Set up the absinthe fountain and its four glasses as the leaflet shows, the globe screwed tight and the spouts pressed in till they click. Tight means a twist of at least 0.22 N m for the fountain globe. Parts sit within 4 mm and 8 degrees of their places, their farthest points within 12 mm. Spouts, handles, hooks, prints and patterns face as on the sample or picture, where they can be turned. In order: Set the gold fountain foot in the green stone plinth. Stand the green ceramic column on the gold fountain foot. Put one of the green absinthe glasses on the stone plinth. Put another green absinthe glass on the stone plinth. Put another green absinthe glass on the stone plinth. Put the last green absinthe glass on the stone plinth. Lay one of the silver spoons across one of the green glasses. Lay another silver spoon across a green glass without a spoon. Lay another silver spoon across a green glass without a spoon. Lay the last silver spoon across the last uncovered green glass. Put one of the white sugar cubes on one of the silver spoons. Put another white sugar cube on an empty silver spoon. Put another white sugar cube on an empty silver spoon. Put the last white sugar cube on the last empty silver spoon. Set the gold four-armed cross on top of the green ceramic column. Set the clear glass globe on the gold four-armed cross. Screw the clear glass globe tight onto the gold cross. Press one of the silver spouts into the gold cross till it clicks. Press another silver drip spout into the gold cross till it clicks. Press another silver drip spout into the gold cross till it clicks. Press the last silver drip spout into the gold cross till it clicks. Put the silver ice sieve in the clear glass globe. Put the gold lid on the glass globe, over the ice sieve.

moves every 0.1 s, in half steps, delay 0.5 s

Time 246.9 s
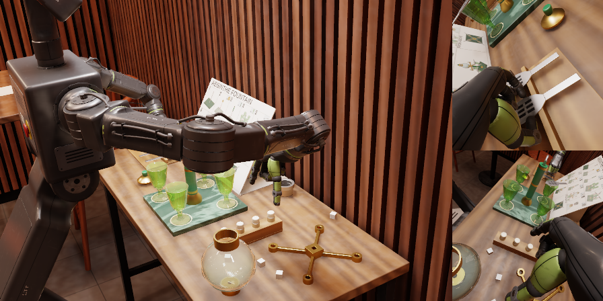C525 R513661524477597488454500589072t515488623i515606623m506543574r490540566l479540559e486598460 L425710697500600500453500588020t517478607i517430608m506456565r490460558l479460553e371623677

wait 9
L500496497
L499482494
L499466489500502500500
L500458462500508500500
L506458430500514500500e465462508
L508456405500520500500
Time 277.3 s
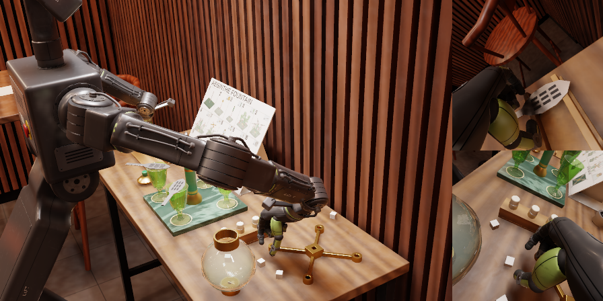C525 R513702524477597488454500589023t515520624i515573625m506543574r490540566l478539560e492613471 L407710720500600500550500414028t516483606i516424607m506456574r490460566l478461559e361616679

L516496508i500499501
L515498507
L510498503
hold
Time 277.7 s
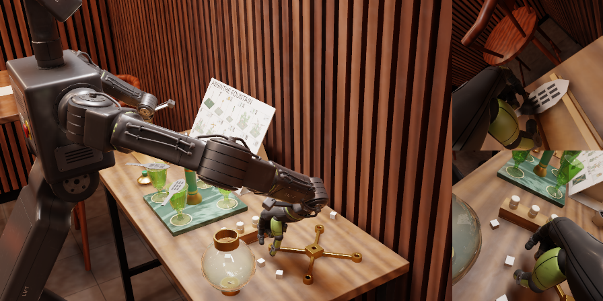C525 R513702524477597488454500589023t515520624i515573625m506543574r490540566l478539560e492613471 L407710721500600500550500414028t516483606i516423607m506456574r490460566l478461559e361616679

hold
Lt501495500i500505500
hold
Li501505500
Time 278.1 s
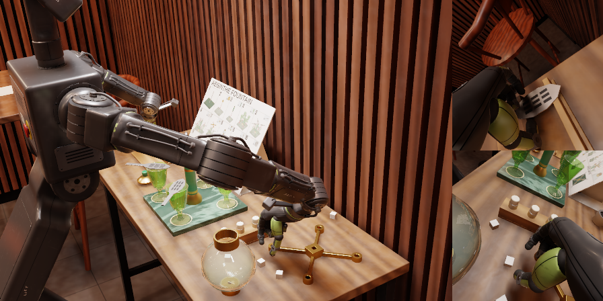C525 R513702524477597488454500589023t515520624i515573625m506543574r490540566l478539560e492613471 L410710722500600500550500414028t516483606i516423608m506456574r490460566l478461559e364617679

Li501505500
Lt500499500i500505500
Lt500499500i500505500
Lt500501500i500501499
Lt500498499i501503498m500500498r500499499l501500499
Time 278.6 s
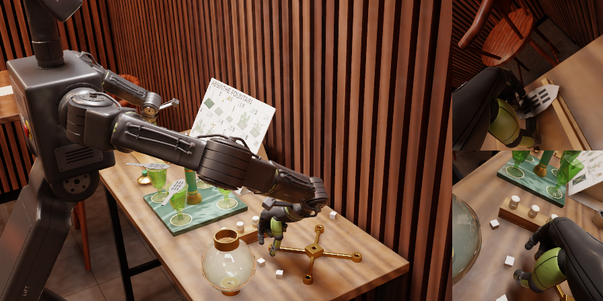C525 R513702524477597488454500589023t515520624i515573625m506543574r490540566l478539560e492613471 L410710722500600500550500414022t516479606i517427608m506456574r490460566l478461559e364617679

Lt500495498i501505497m500500497r500500497l501500497
Lt500494498i501505498m500500497
Lt500493498i501508498m500500497r500500497
Lm500500497r500500497l501499497
